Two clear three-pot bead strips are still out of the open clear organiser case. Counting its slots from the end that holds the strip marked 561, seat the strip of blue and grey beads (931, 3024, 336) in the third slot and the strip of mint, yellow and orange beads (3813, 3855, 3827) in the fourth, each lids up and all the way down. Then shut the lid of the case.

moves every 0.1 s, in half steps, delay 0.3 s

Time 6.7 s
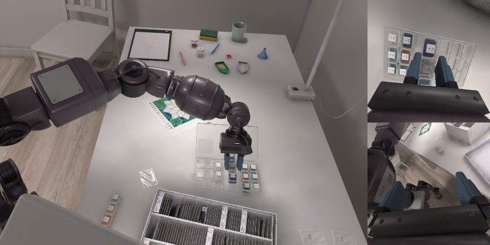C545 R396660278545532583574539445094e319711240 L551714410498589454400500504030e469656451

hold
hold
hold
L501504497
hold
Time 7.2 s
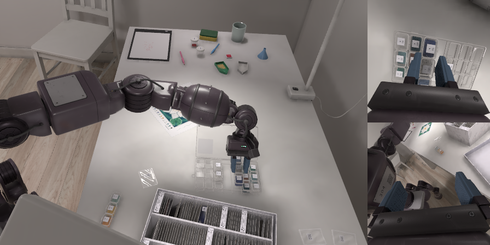C545 R395659278545532583574538445094e319711240 L557716409498589454400500505030e472666445

hold
hold
hold
hold
hold
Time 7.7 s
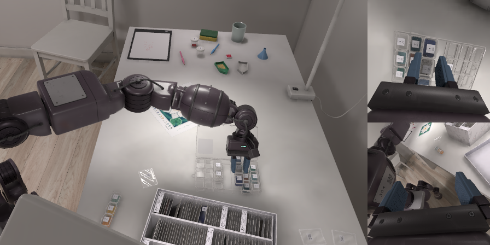C545 R396660278545532583574539445094e319711240 L557716409498589454400500505030e472666445

L499502496
L499506496498498501500
L499510498
L500512500
L500510500
L500510500
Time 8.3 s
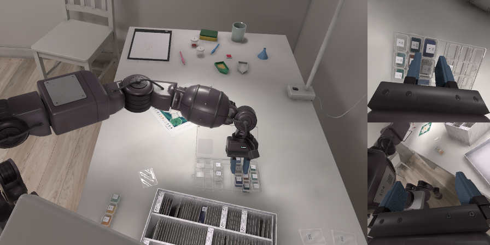C545 R396660278545532583574539445094e319711240 L557717408498588453400500504029e472666445

L500510500
L500512500
L500512500
L500500500
hold
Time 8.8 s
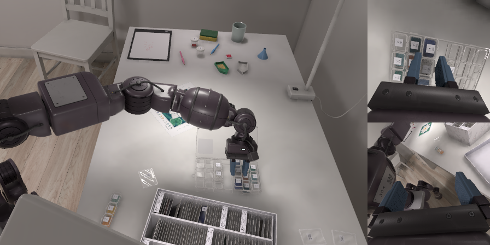C545 R396660278545532583574539445094e319711240 L557720408498588453400500504029e472668445

hold
hold
hold
hold
hold
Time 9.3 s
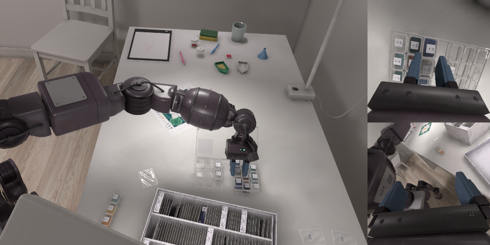C545 R396660278545532583574539445094e319711240 L557720408498588453400500504029e472668444

hold
L500498500
L500492500
L500486500503500501500
L500488500504502500500
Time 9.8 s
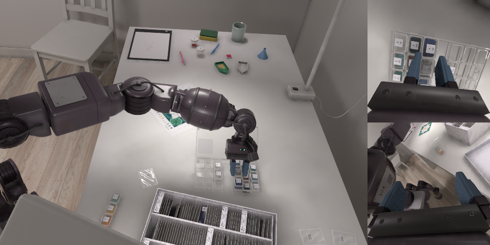C545 R396660278545532583574539445094e319711240 L557720408498588453400500504029e472668444

hold
L500500500504500499500
L498500501506500498500
L498498501
hold
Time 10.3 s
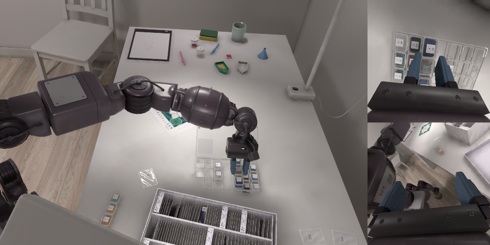C545 R396660278545532583574539445094e319711240 L557718408497589455400499505029e473667444

hold
hold
hold
hold
hold
